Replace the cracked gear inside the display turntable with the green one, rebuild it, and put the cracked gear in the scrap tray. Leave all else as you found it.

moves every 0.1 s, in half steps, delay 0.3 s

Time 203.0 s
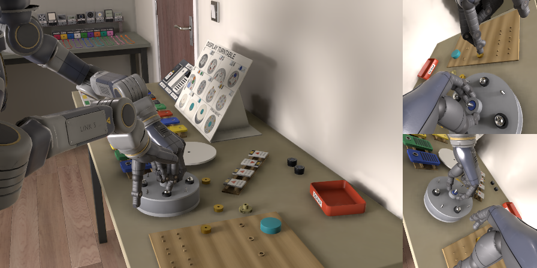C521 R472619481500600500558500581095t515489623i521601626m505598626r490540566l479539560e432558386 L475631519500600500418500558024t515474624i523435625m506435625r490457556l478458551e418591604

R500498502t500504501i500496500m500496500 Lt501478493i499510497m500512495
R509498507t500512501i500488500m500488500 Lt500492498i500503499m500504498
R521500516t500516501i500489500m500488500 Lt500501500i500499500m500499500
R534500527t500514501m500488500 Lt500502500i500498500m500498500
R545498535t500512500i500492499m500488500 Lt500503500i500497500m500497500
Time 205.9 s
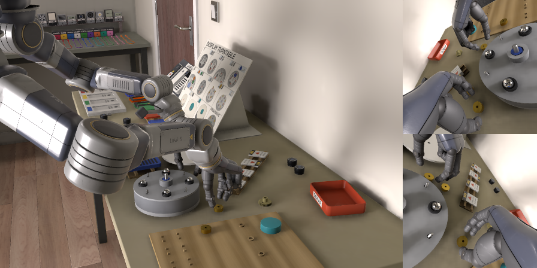C521 R507638505500600500558500581028t515525624i524568626m506569625r490540566l478539560e460569415 L489638549500600500419500558042t515482624i524425625m506425625r490460566l478461560e407587613

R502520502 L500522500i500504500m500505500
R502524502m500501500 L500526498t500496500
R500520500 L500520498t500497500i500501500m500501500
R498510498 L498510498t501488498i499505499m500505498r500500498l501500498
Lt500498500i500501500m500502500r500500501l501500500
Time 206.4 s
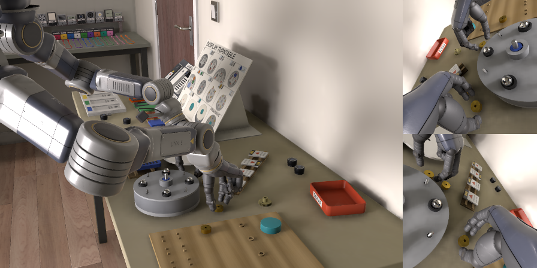C521 R508642506500600500558500581031t515524624i524570626m506570625r490540566l478539560e460571416 L490642549500600500419499558035t515479624i524428625m506429625r490460566l478461560e407589612

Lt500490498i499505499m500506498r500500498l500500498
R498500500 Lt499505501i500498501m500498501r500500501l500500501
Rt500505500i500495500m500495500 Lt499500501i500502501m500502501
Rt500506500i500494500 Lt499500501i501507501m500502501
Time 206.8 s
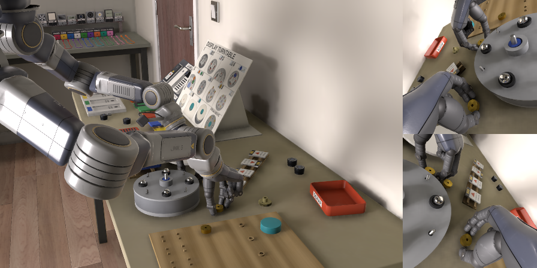C521 R508643505500600500558500581032t515523624i524570626m506570625r490540566l478539560e459572416 L490643549500600500419500558023t516471623i523432624m506433624r490460565l479461558e407590611

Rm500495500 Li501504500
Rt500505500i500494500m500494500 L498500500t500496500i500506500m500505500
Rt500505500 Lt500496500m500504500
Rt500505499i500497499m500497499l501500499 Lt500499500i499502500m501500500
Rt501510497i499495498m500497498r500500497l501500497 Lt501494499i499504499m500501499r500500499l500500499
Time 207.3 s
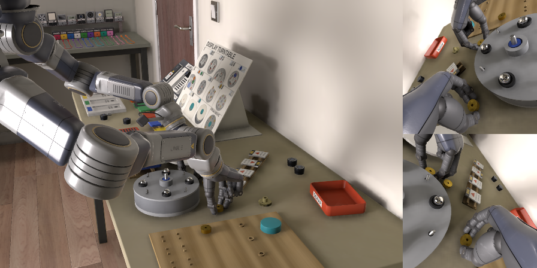C521 R508643506500600500558500581021t515528625i524565626m506565625r490540566l478539560e459572416 L490643549500600500419500558021t515471624i524436625m506435625r490460566l479461559e407590611

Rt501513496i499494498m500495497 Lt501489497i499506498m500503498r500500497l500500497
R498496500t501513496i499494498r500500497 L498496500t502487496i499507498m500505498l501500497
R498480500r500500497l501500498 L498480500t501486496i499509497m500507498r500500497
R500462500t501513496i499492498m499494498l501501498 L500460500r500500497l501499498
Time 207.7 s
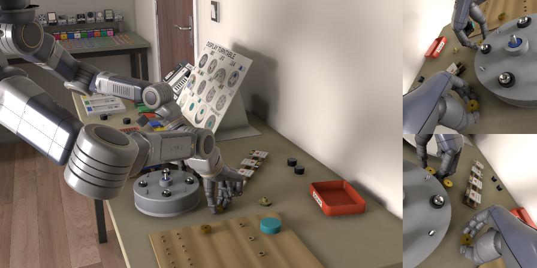C521 R508643505500600500558500581017t515531624i524563625m506562625r490540564l479539558e459572416 L490643549500600500419500558018t515470624i524437626m506437625r490460566l479461559e407590611

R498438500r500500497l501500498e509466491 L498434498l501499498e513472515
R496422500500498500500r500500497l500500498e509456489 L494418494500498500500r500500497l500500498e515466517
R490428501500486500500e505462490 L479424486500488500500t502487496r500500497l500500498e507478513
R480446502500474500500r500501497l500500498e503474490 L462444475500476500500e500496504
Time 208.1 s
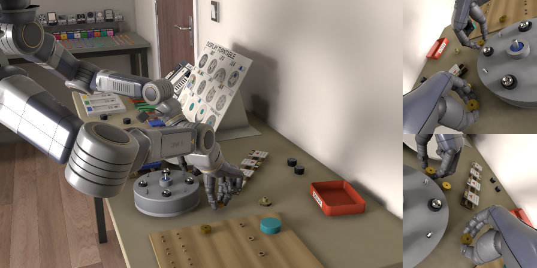C521 R508638506500600500558500581015t515532624i524563625m506562625r490540561l479540555e460568415 L490638549500600500419500558015t515468624i524438625m506438625r490460562l479460556e408586613

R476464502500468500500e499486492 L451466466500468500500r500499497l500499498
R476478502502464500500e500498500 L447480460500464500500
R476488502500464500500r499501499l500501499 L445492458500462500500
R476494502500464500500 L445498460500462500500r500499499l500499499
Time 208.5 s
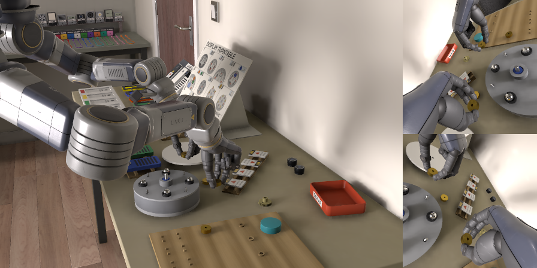C521 R505624506500600500547500588015t515532624i524562626m506562625r490540558l479540553e461561412 L484623545500600500412500548015t515469624i524438625m506438625r490460559l479460553e408585614

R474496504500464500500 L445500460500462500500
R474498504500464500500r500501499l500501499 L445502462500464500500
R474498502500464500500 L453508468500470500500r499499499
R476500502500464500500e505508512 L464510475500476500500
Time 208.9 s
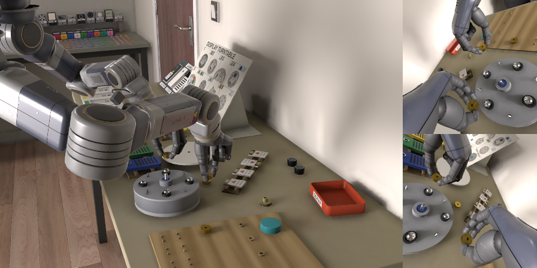C521 R500622507500600500522500598015t515532624i524562626m506562625r490541557l478541552e460563413 L472622537500600500402500521015t515469624i524438625m506438625r490459557l478459552e409593607

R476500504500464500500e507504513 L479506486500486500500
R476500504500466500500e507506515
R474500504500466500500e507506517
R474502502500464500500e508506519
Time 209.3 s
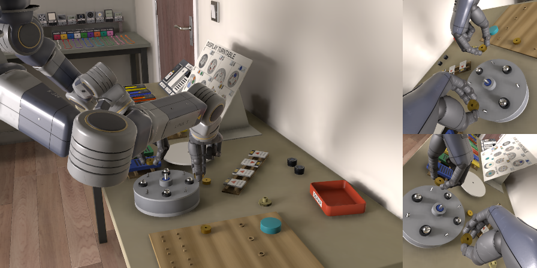C521 R495622507500600500494500600015t515532624i524562626m506562625r490542556l478541551e461565415 L463623530501600500400501500015t515469624i524438625m506438625r490458556l478458551e411599600

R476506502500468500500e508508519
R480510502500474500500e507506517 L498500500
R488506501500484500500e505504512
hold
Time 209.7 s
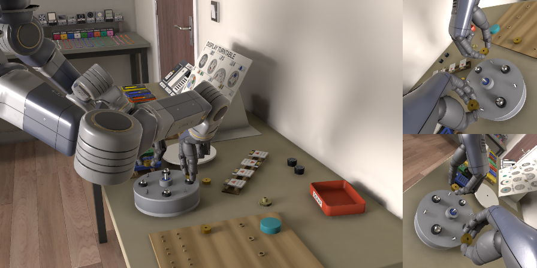C521 R490622508500600500468500595015t515532624i524562626m506562625r490542556l478541551e463567419 L463623530501600500400501500015t515469624i524438625m506438625r490458556l478458551e411599600

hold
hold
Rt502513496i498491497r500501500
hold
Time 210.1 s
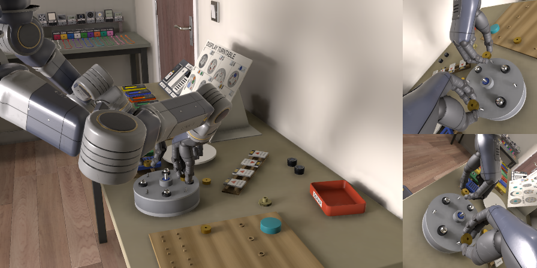C521 R488624509500600500459500591015t515532624i524562626m506562625r490542556l478541551e463567420 L463623530500600500400500500015t515469624i524438625m506438625r490458556l478458551e411599600

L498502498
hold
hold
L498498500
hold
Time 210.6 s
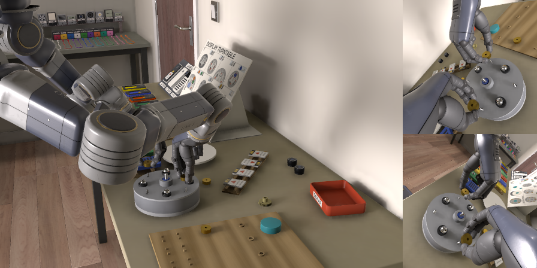C521 R488624508500600500459500591015t515532624i524562625m506562625r490543556l478541551e463567420 L463624530500600500400500500015t515469624i524438625m506438625r490458556l478458551e410599600

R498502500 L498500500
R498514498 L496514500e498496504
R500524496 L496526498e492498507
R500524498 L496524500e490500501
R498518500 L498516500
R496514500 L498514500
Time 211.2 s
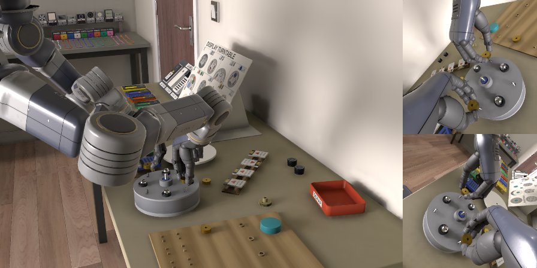C521 R488627508500600500459500591015t515532624i524562625m506562625r490543556l478541551e463569420 L463627530500600500400500500015t515469624i524438625m506438625r490458556l478458551e410599601

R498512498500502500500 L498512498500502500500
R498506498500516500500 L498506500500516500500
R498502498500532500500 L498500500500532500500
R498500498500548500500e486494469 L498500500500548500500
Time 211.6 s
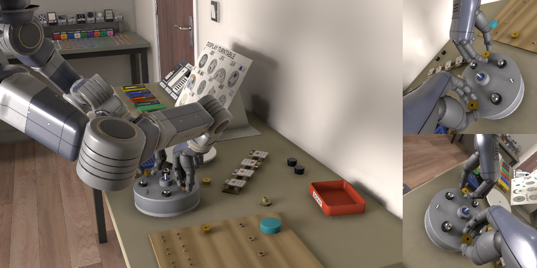C521 R488630508500600500460500592015t515532624i524562625m506562625r490543556l478541551e462571420 L463630530500600500400500500015t515468624i524438625m506438625r490458556l478458551e408599601

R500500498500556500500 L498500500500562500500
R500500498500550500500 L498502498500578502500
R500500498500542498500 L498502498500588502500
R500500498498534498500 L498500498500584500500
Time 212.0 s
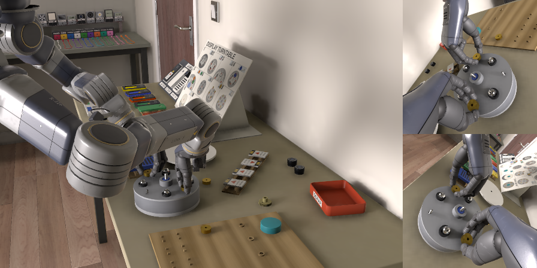C521 R488630508500600500491500600015t515532624i524562625m506562625r490543556l478541551e459570414 L463630530500600500406500534015t515468624i524438625m506439625r490458556l478458551e406590611

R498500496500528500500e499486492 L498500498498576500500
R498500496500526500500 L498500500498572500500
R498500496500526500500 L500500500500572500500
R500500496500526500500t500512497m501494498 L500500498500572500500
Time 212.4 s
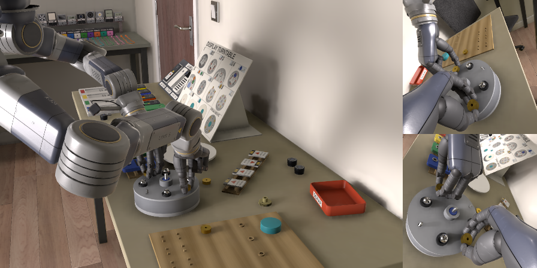C521 R488630508500600500518500598015t515532624i524562625m506562625r490543556l478541551e457567411 L463630530500600500443500582015t515468624i524438625m506438625r490458556l478458551e413569620

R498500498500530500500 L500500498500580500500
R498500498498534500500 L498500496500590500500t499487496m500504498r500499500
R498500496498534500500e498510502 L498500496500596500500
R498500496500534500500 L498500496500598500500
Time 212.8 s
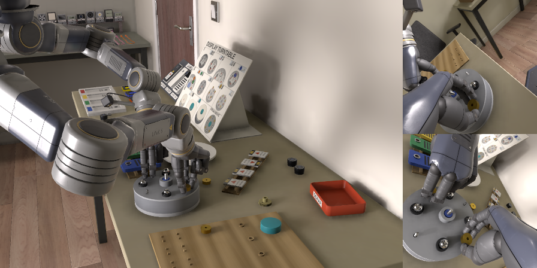C521 R488630508500600501538499592015t515532624i524563625m507562625r490543556l478541551e457567409 L463630530500600500495500600015t516468624i524438625m506439625r490458556l478458551e421564617

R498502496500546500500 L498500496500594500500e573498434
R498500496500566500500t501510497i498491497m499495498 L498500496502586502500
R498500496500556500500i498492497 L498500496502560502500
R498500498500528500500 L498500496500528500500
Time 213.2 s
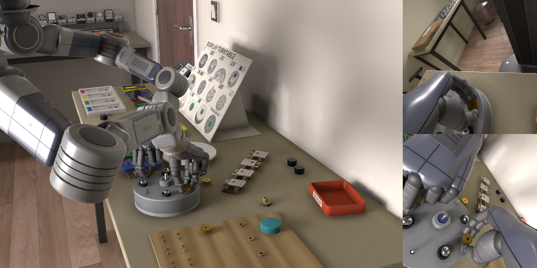C521 R488630508500600500563500577015t515532624i524563625m507562625r490543556l478541551e455572410 L463630530501600499562500579015t515468624i524438625m506438625r490457556l478458551e434566606

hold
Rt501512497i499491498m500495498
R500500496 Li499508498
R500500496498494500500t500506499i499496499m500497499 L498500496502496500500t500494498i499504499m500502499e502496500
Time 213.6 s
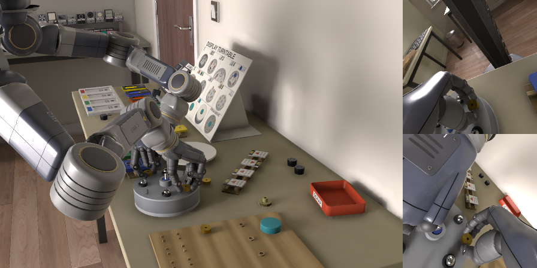C521 R488630508500600501581499558016t515532624i523563625m506562625r490543556l478541551e454579414 L463630530500600499581501559015t515468624i524438625m506438625r490457556l478458551e440565600

R500500498498486500500t500499500i499500500m500501500 L500502498502488500500t500501500i499500500m500499500e498496504
R500502500500470500500t500498500i499502500m500502500e507470485 L500502498502470500500t500502500i500498500m500498500
R500502498500450502500t499497500i500503500m500503500 L500502498502450500500t500503500i500497500m500497500
R500502498500438502500t499497499i500504499m500504500 L498502500500438500500t500504500i500497500m500496500
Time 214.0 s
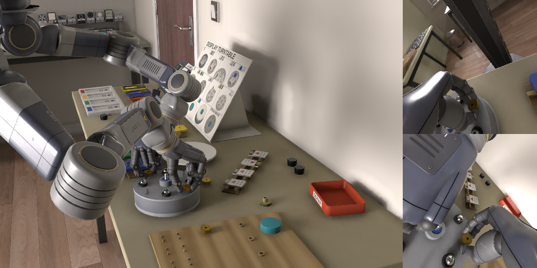C521 R488630508500600500578500562017t515531625i524563626m506562625r490543556l478541551e455577413 L463630530500600499578500562017t515469624i524437626m506438625r490457556l478458551e440564601

R500500500500434500500t500497499m500504500 L498500502500434500500t500503500e451508544
R498498500502434500500t500498500i500502500 L496498502500434500500i500498500r500502502l500501502
R498496502502434500500t500498500i500501500m500502500 L496498502500434500500m500499500r500501504l500501503
R500496502502432500500r500500503l501498503 L496500500500432500500t500501500m500499500r500503505l500501503e457494534
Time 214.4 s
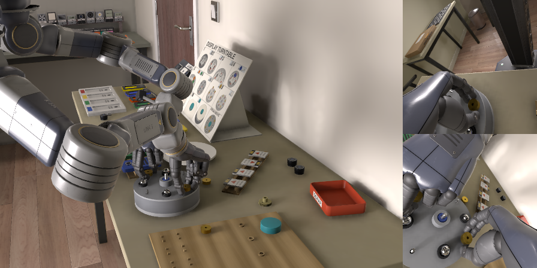C521 R488631508500600499546501589024t515527624i523567625m506566625r490543556l478541551e458566410 L464631530500600500545500589024t515473624i524433626m506434625r490457556l478458551e431566609

R498496502502428500500r500499504l501498505 L498500500500430500500i499499500m500499501r500501506l501502504
R498498502502426500500r500498507l500499504 L498498500500430500500
R496500502500426500500l500500502 L496498500500428500500r500499503l501501503e468494521
R498500500500426500500r500500503l500500502 L494500500500426500500r500500502e453544510
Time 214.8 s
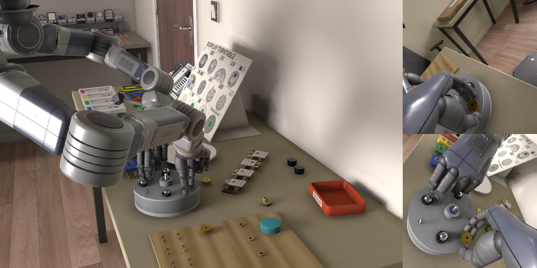C521 R489630508500600500496500600027t515526624i523568625m506568625r490543559l479540554e460566413 L464631530500600501495499600026t515474624i524432626m507433625r490460561l478460555e421565617

R498498500500426500500r500500502 L496500498500426500500r500500502l500500502e448580496
R498498502500424498500r500500502 L500500500500424500500
R498500500500416498500l500500502 L500500500500416498500
R498500500500410500500e528480596 L500498500502408498500
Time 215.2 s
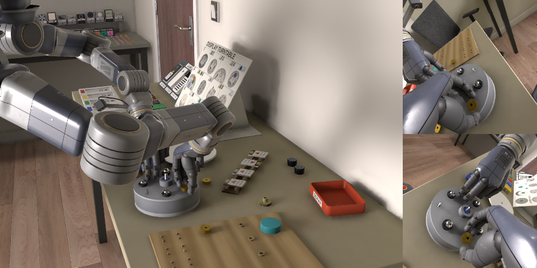C521 R488630508499600500444500583027t515526624i523568625m506568625r490541564l478539557e465568425 L463631530499600500444499583027t515474624i523432626m507432626r490460565l479461558e411572620

R498498500500408500500r500499501 L500498500502406500500
R498498500500408500500l501500501 L498500500502408500500
R496500498500414500500e507480588 L498500500502412500500
R496500498500426498500 L496500500502426500500
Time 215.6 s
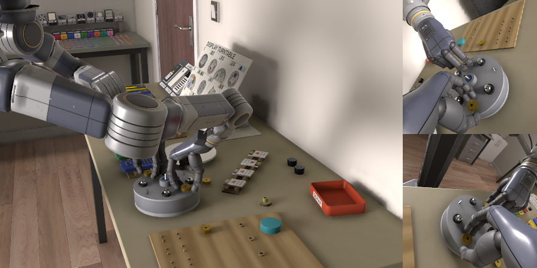C521 R488630509500600500405500531027t515526624i523568625m506568625r490541565l478539559e471565444 L463631530500600499405500531027t515474624i523432626m507432626r490460566l478461559e405593609

R498498498500456498500 L496502500502456500500
hold
L498502498
hold
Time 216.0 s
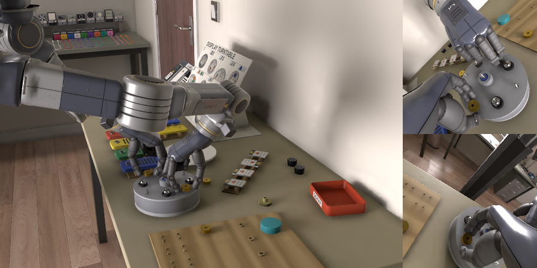C521 R488630509500600500402500479027t515526624i523568625m506568625r490540566l479539559e472561458 L463631530500600499402500479027t515474624i523432626m507432626r490460566l478461559e407605593

Rt500504500i500497500m500495500 Lt500496501i500506500m500506500
R498500500500502500500
Ri500496500m500495500 L498498500500502500500t500496500
R498500498500502500500t500503500i500496500m500497500 L498498500500504500500t500497499m500502499
R498498498500504500500t500499500i500501500m500499500 L498500500500504500500t500491497i499505498m500504498r500500499l501500499
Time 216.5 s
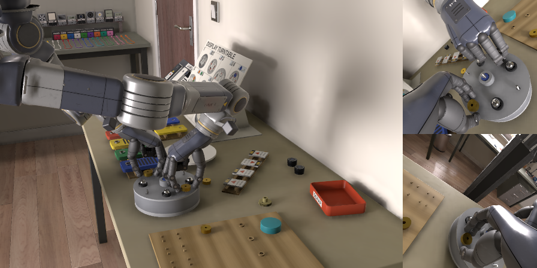C521 R488630509500600500402500479024t515527624i523567625m506566625r490540566l479539559e472561458 L463631530500600500402500479023t515473625i524434626m507435626r490460566l478461559e407605593

R498498498500510500500t501508498i500497499m500496498r500500499l500500499 L498500500500510500500t501486496i499508497m499506497r500500497l501500497
R500500498500524500500t502516495i499494498m500492496r500500497l500500497 L498498498500524500500
R500500498500558500500t502518495i499492498m500491496e500508454 L500498500500556500500t501486496i499508498m499506498r500500497e493456563
R500498498500588498500t501512496i499495498m500493497r500500497 L500498500500588500500t501485496m500506498r500500497l501499498
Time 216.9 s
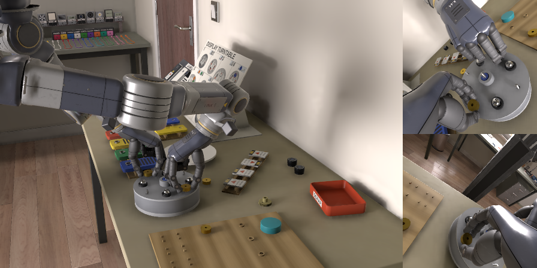C521 R488630509500600500402500482020t515529624i524565625m506563626r490540566l479539559e472562458 L463631530500600500402500482017t515470624i523437625m507439625r490460565l479461559e406605594

R498498496500600500500t501513496i499493498m500493497r500500497l501501498 L498498500500602500500m500505498l501499498
R498498496502602500500t501515495i499492498m499492497l501501498e480522395 L498500498500602500500t501487496m500504498r500500497l500499498
R498498498502594500500t502518494i499491498m499491497r500500497l501501498 L498500498500592500500t501490497i499507498m500504498r500500497l500500498
R498498498502584500500m499491496r500500497l500500498 L498500498498584500500t500492498i499506498m500503499l500500498
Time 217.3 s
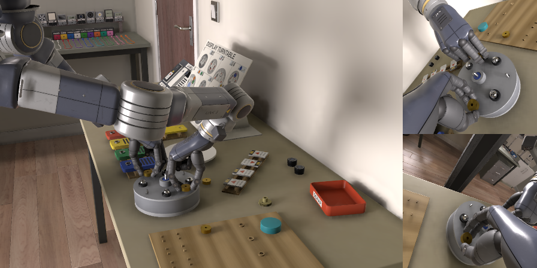C521 R488631509500600499405501530016t515532623i524564625m506562625r490540563l479539556e471566442 L463631530500600500405500531015t515469624i524437626m506440625r490460562l479461555e405591611

R498498498500578500500t501516495m500492497l500500498e470508428 L498500498498580500500t500495498i499505498m500502499r500499497l500499498
R498498498500578500500t501512496i499493498m500494498r500501497l500500498 L500498500500576500500e544446501
R498498498500576500500l500501498 L500498500500576500500
R498498498500574500500i499494498m500495498e478484450 L500498498498576500500t501492498i499508498m500505498r500498499l500499499
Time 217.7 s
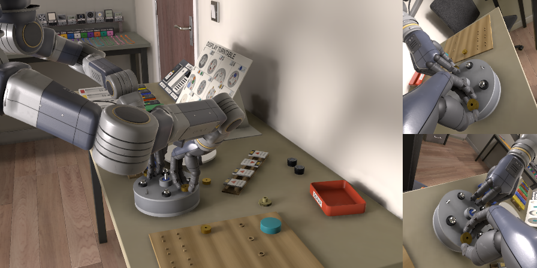C521 R489631508500600500445500584015t515532623i524563625m505561624r490540559l479540553e464568423 L463631530500600501445500584016t515469624i524437626m506439625r490460559l479460553e414568620

R498500498500572500500t501514496i498493498m500493498r499501499 L500498498498574502500t501486496i499510497m500507497
R496500498500572500500t501516495i498492497m500493497e490480475 L498498498500572502500t501484495i499511497m500508497
R496500500500572500500t501517494i498491497m500492496r499501499e480520481 L498498498500572500500m500507497
R496500500500570500500r500502499e467570493 L498498498500572500500t501486496
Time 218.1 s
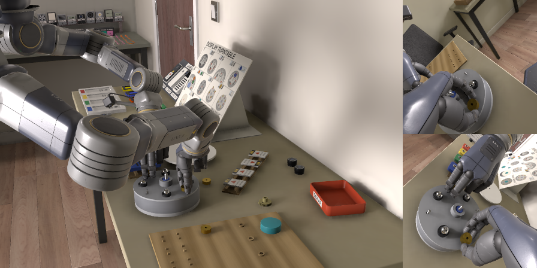C521 R488631508500600499499501600016t515532623i524564625m506561625r491541557l479541551e460565412 L463631530500600500498500600016t515469624i524437625m506439625r490458557l478459551e422567616

R496498500500572500500t502518494m500492497e462590507 L498498498500572500500i498510497
R496498500500576500500t502519494i499490497 L498498498500574500500t502487496i498509497m500506498
R498498500500574500500 L498498500500570500500t502488496m500505498
R500498500500548500500 L498498500500544500500t502489497i499508497m500504498
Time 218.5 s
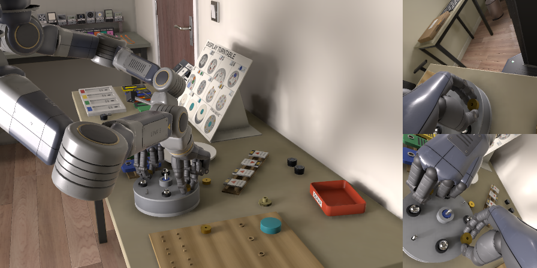C521 R488631508500600500549500587015t515532623i523563625m506561624r490542556l478541551e453576410 L463631530500600500550500586015t515468624i524437625m506439624r490457556l478458551e433567607

Rt502518494i499491498 L498498500500516500500t501490498i499507498
Rt502517495i499493498m500494497 Lt501490498m500503499e506492498
Rt502515495m500494498
Rt502513496i499494498m500495498 Lt501491497
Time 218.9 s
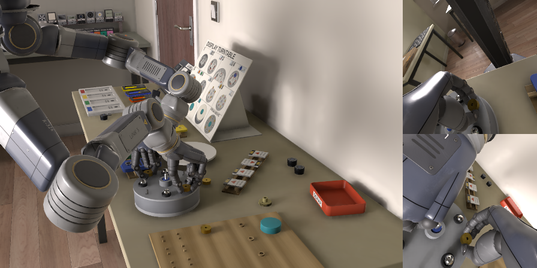C521 R488631508500600501581500559015t515532624i524563625m506560625r490543556l478541551e451584414 L463631529499600500581501559015t515469624i524437625m507440624r490457556l478458551e440567599

Rt501512496i499495498m500496498 Lt501493498i499506499
Rt501511497 Lt500494499i499505499m499502499
Ri499496499m500497499 Lt500495499
R498498500t501513496i499495498m500496498 L498498502
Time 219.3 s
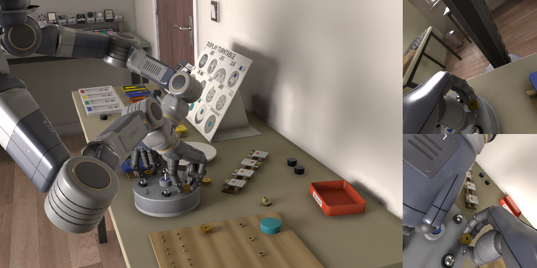C521 R488631508500600500581500559016t515531624i524563625m506561625r490543556l478541551e451585415 L463631529499600500581501559016t515469624i524437626m506439625r490457556l478458551e440566600

Ri499495499 Lt501496499i499504499m500501500r499500501l500500501
Rt501511497i499496499m500497499 Lt501497499r500501502l501501502
Rt501510497 Lt501498500i500503499r500501503l501501503
Rt501512496i499494498m500495498
R498498502500496498500t501506498i499497499m500497499 L498498502500496498500t500499500i500502500m500501500r500500501l500500501
R498498502500490498500t500500501i501500500m500500499 L498498502500488498500t500499500i499500500m500500499r500500498l500500499
R498498500500474500500t500499500i500502500m500502500 L496498502500472500500t500501500i499499500m500498500
